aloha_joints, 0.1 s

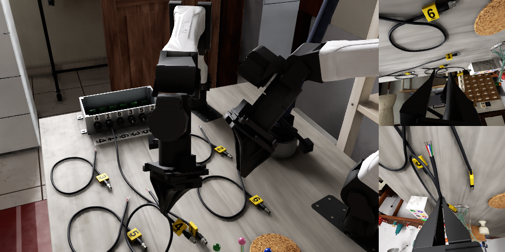R joints 51 42 57 52 87 -35, 409 104 86, 25 40 -88, -97 11 -23, 4. L joints 66 -22 130 47 124 27, 229 120 110, 66 -9 -75, 42 87 26, 26. Camera 649 547 603, -46 -69 -55, -84 55 1
[1.144, -0.385, 2.270, 0.813, 2.168, 0.464, 0.35, 0.887, 0.735, 1.003, 0.909, 1.513, -0.611, 0.05]

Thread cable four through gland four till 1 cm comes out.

[1.144, -0.385, 2.270, 0.813, 2.168, 0.464, 0.35, 0.902, 0.719, 0.972, 0.915, 1.514, -0.588, 0.00]
